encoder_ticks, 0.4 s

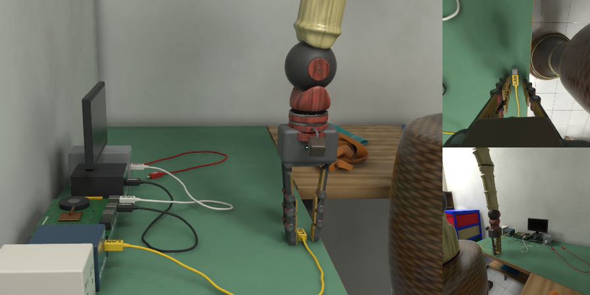R joints -52 8 44 118 -2 9 96, 243 273 23, 1 0 -100, -67 -74 0, 28. Torso joints 246. Base. Camera -336 1111 432, 65 -71 -26, -74 -68 0
1453,2137,2554,3395,2028,2150,3143,28,246,0,0,2048

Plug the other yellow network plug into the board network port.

1454,2138,2553,3394,2029,2153,3142,0,246,0,0,2048
